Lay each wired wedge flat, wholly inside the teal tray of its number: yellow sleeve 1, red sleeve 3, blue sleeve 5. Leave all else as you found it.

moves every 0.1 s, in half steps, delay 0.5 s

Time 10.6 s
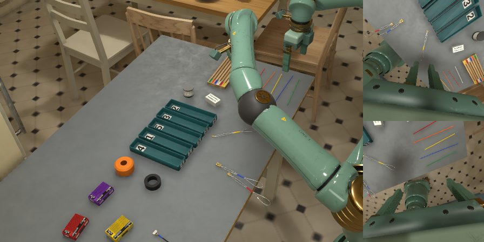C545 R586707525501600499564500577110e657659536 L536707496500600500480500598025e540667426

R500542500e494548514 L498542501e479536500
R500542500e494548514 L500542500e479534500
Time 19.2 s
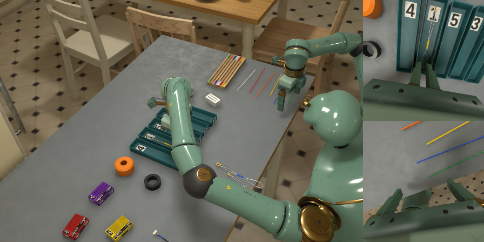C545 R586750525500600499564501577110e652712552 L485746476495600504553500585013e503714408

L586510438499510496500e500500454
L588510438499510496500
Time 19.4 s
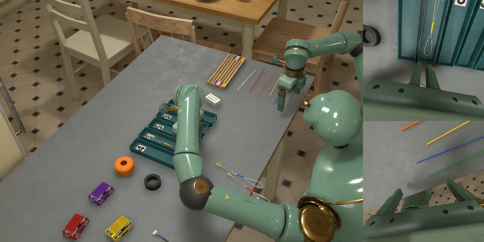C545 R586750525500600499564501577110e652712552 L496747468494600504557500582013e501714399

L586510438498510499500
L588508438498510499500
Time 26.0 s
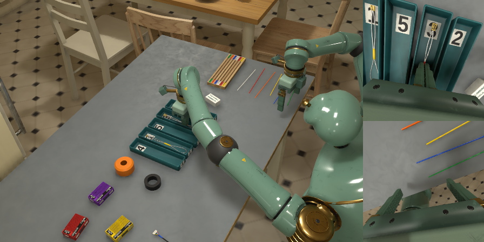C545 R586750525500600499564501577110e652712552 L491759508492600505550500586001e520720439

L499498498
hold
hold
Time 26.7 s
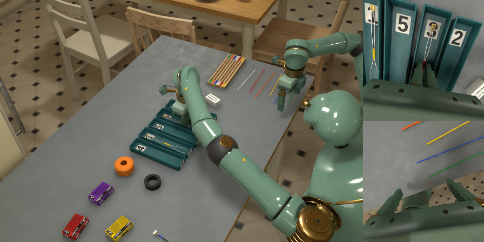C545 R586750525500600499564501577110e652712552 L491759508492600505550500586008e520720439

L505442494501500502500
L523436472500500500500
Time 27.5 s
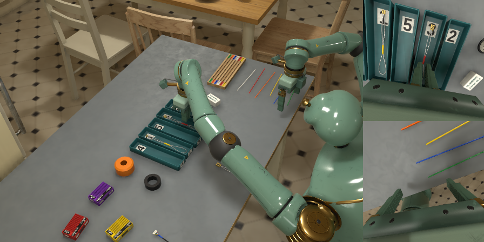C545 R587750525500600499564501577110e652712552 L493749506492600505551500586008e521715437

L568508408496502495500
R502498499 L568508408496504495500
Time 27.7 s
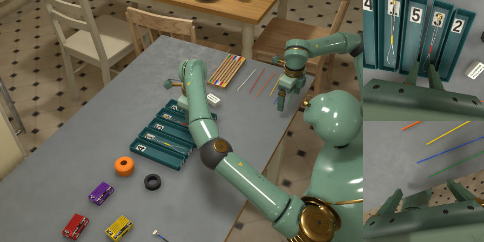C545 R586750525500600499564501577110e652712552 L498746498493600505551499586024e513711426

L571508409496504493500
L569508410494502494500
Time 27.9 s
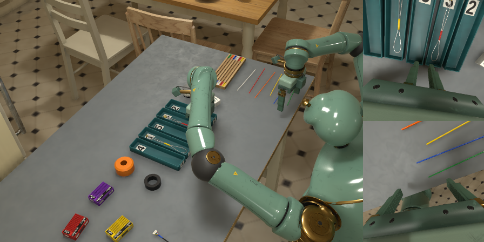C545 R586750525500600499564501577110e652712552 L504747491493600505552500585024e508710416

L567510411494502495500
L557508426496502495500
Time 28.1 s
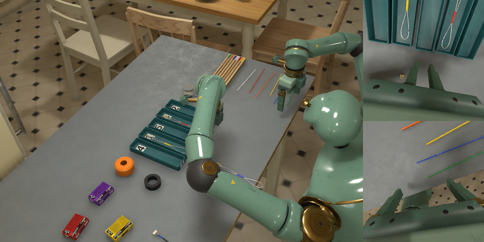C545 R586750525500600499564501577110e652712552 L511748481494600504553500585024e506708406

L542504445
L522502470497502497500
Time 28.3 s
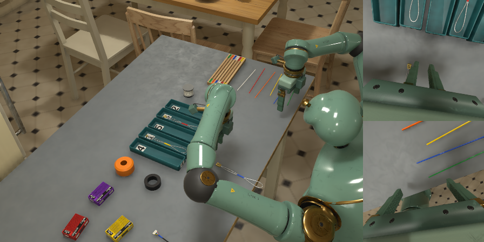C545 R586750525500600500564500577110e652711552 L518749471495600504554500584024e504707398

L509500489
hold
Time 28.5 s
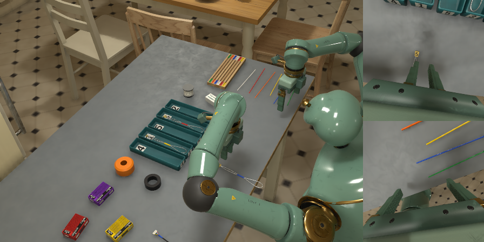C545 R586750525500600500564500577110e652711552 L527750459497600502556500583024e504705390

L502500499
hold
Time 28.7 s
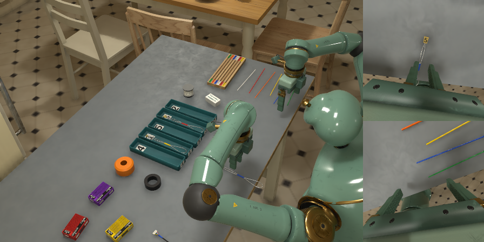C545 R586750525500600500564500577110e652711552 L533751450498600501556500583024e504705384

L502510499
L502524501
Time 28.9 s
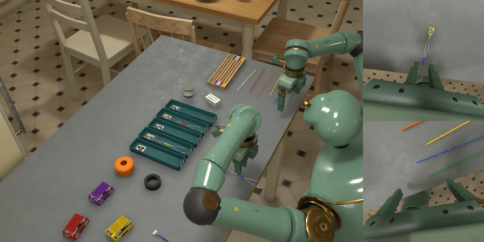C545 R586750525500600500564500577110e652711552 L536751447499600501557500582024e505704382

L502534499e487526504
L502538499e484530503
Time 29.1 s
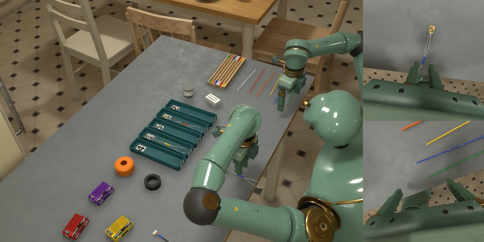C545 R586750525500600500564500577110e652711552 L536751447500600500557500582024e505704382

L500528500
L502516499
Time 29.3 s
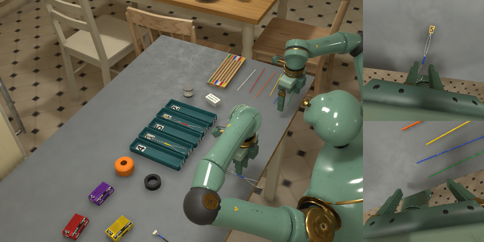C545 R586750525500600500564500577110e652711552 L536752447500600500557500582024e505704382

L502508499
hold
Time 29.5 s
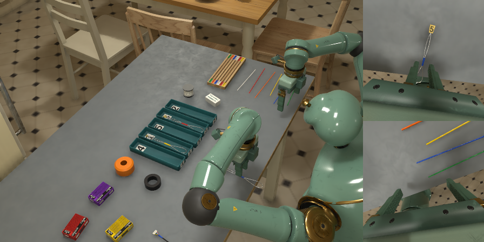C545 R586750525500600500564500577110e652711552 L536755447500600500557500582024e504706383

hold
L499502498
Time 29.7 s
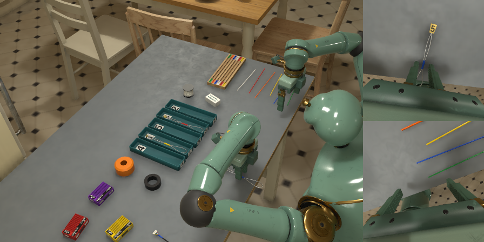C545 R586750525500600500564500577110e652711552 L536758447500600500557500582024e502709383

L499500498500500500476
hold
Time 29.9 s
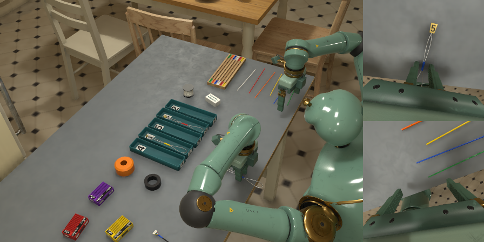C545 R586750525500600500564500577110e652711552 L536760447500600500557500582024e502710384

hold
L502500499
L502496499
L502478499
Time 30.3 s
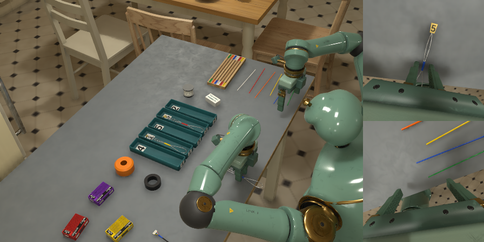C545 R586750525500600500564500577110e652711552 L536760447500600500557500582025e502710383

L499458502
L484438515
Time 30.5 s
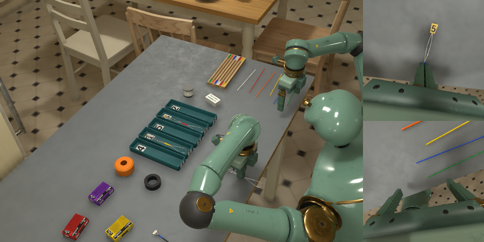C545 R586750525500600500564500577110e652711552 L536760447500600501557500582001e502710383

L464432532500498500500
L442454551501496502500
L428482566
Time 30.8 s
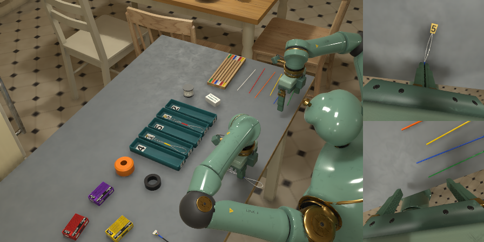C545 R586750525500600500564500577110e652711552 L536760447500600500557500582001e502710383

L421498570501498504500
L419502571503496503500e495522558
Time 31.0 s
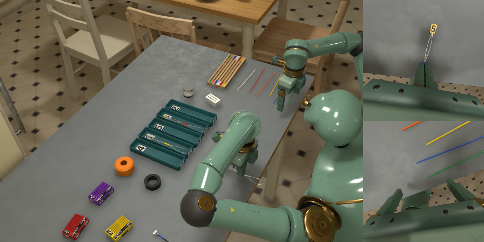C545 R586750525500600500564500577110e652711552 L536756447500600500557500582001e503707383

L422502572503496503500e495528560
L420504573503496503500e502522566
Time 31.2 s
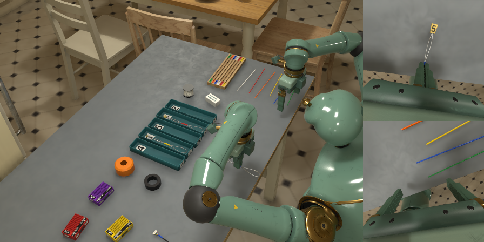C545 R586750525500600500564500577110e652711552 L533750449500600500557500582001e505704384

Re500500500 L422502572504496505500e508518569
L422502572
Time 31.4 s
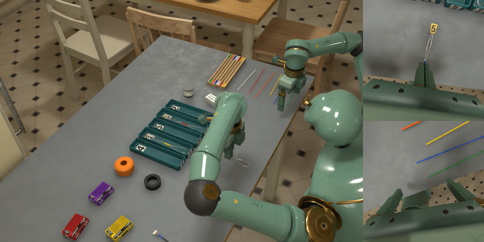C545 R586750525500600500564500577110e652711552 L524746458500600500556500583001e505704389

L420502575502498506500
L424502572502496506500
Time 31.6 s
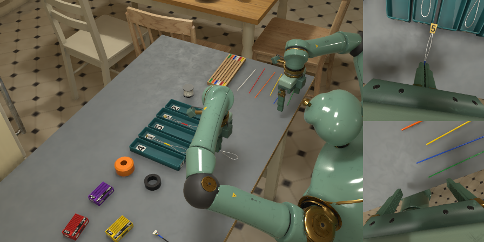C545 R586750525500600500564500577110e652711552 L516746465499600501554500584001e504706395

L438502557504496505500
L455502539
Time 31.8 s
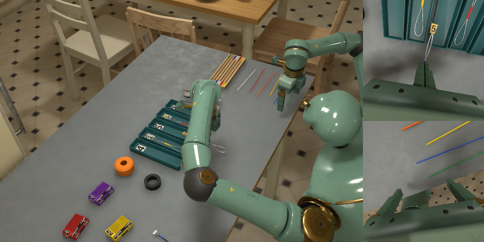C545 R586750525500600500564500577110e652712552 L507746474499600501553500585001e505708403

L477500520
hold
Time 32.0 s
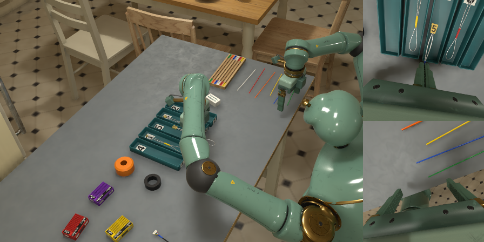C545 R586750525500600500564500577110e652711552 L498746482498600502552500585001e506710411

hold
L498498501
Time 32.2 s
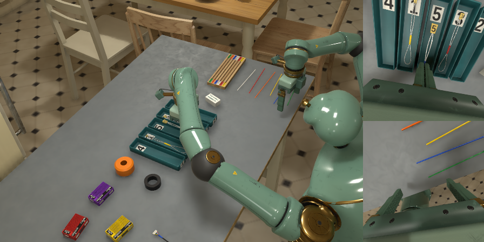C545 R586750525500600500564500577110e652711552 L490746490497600502551500586001e511712422

hold
hold
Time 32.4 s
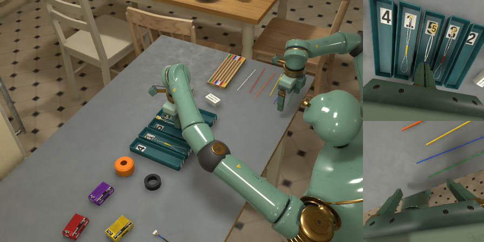C545 R586750525500600500564500577110e652711552 L484747494497600502551500586001e515714430

hold
L503516497500498500500
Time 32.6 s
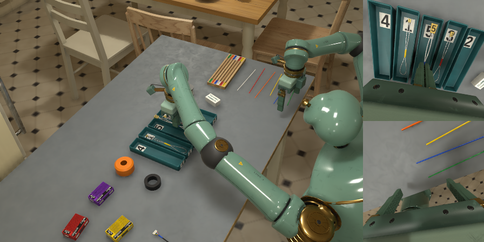C545 R586750525500600500564500577110e652712552 L484747495496600503551500586001e516714431

L506534498500496500500
L504546499
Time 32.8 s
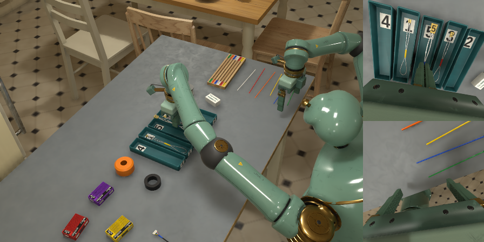C545 R586750525500600500564500577110e652712552 L483747495496600503550500586001e516714431

L502546499
L502534499
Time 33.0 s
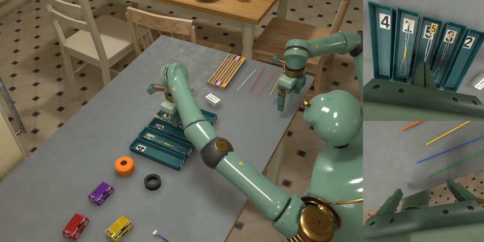C545 R586750525500600500564500577110e652712552 L483747495496600503551500586001e516714432

L501520498
L501508498
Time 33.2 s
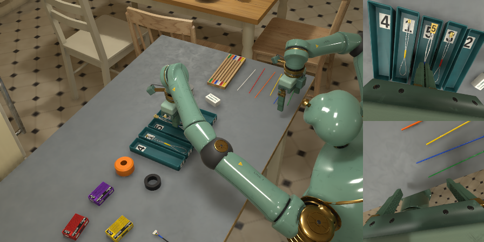C545 R586750525500600500564500577110e652712552 L484748495495600503550500587001e515715431

hold
hold
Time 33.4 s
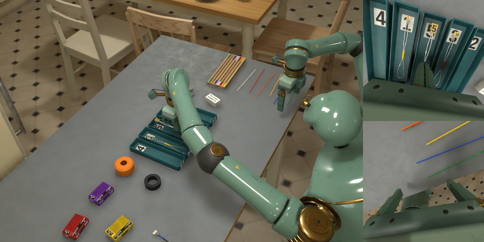C545 R586750525500600500564500577110e652712552 L484752495495600503549500587001e513717429

hold
L502500499500500500510
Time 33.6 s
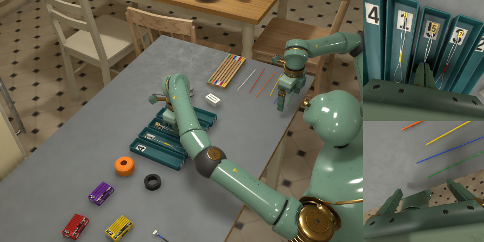C545 R586750525500600500564500577110e652712552 L484758495495600503549500587001e511719428

L502500499500500500508
hold
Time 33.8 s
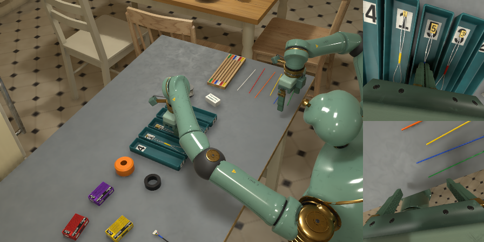C545 R586750525500600500564500577110e652712552 L484759495495600503549500587001e511720427

hold
hold
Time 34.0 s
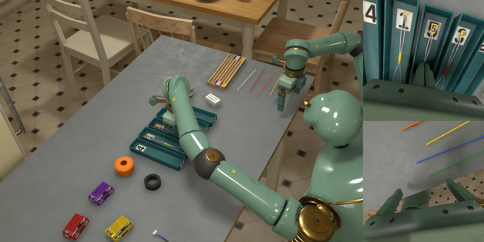C545 R586750525500600500564500577110e652712552 L484759495495600503549500587001e511720427

hold
L500476500
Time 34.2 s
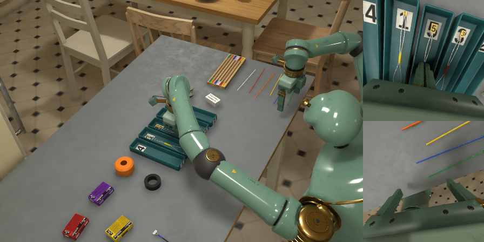C545 R586750525500600500564500577110e652712552 L484759495496600503549500587011e511720427

L500450500
L505426496
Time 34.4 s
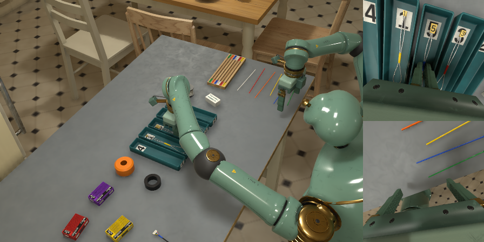C545 R586750525500600500564500577110e652712552 L484759495496600503549500587008e511720427

L510416493501500502540
L527420485500500500540
L541432477500500500540
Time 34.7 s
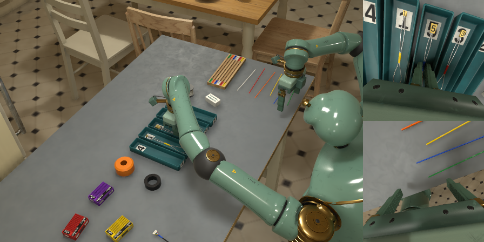C545 R586750525500600500564500577110e652712552 L484759495496600503549500587008e511720427

L540448475500500500540
L533466479500500500540
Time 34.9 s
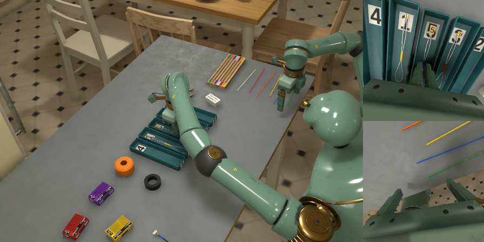C545 R586750525500600500564500577110e652712552 L484754495496600503549500587008e512717429

L519484488498498501522
hold
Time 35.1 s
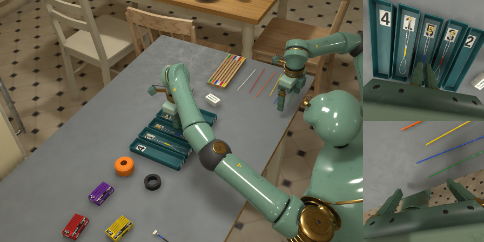C545 R586750525500600500564500577110e652712552 L485745494495600503549500587022e515713430

L502500499499500498500
L502500499
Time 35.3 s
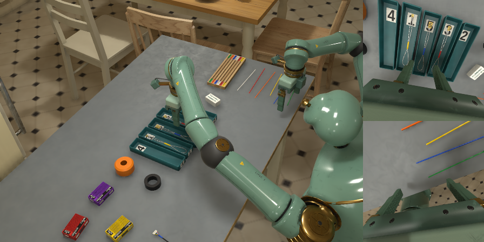C545 R586750525500600500564500577110e652712552 L489737492495600503549500587059e516708427

hold
hold
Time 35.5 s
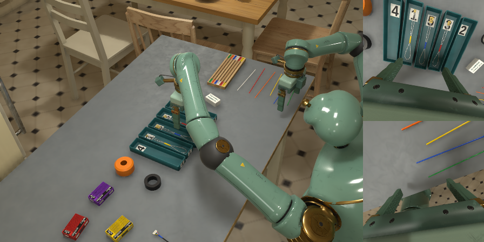C545 R586750525500600500564500577110e652712552 L493733490495600503549499587099e515705424

hold
hold
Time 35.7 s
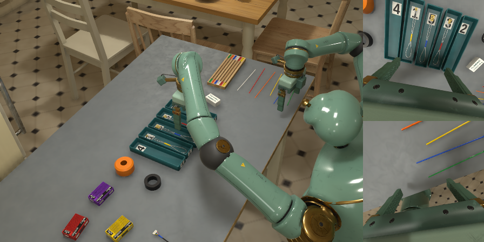C545 R586750525500600500564500577110e652712552 L494733489495600503548500587110e515704423

hold
hold
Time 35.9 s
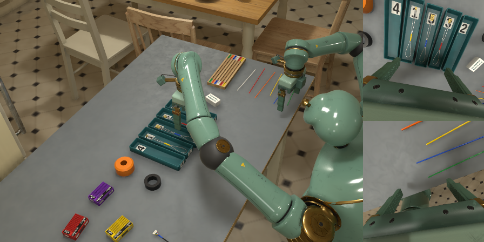C545 R586750525500600500564500577110e652712552 L494733490495600503549500587110e515705424

hold
hold
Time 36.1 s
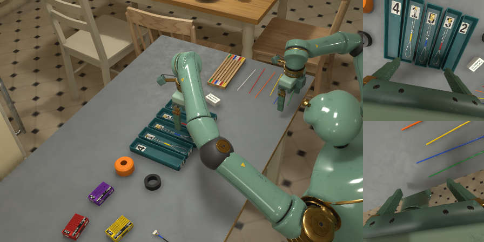C545 R586750525500600500564500577110e652712552 L494733490495600503549500587110e515705424

hold
hold
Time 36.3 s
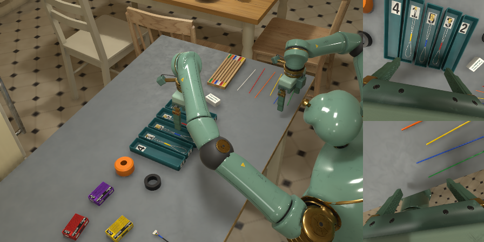C545 R586750525500600500564500577110e652712552 L494733490495600503549500587110e515705424

hold
hold
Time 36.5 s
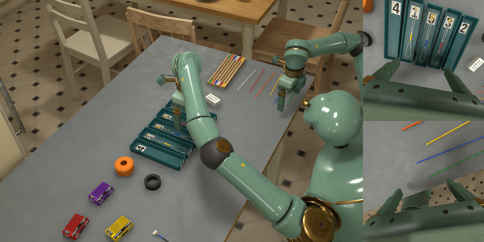C545 R586750525500600500564500577110e652712552 L494733490495600503549500587110e515705424

done
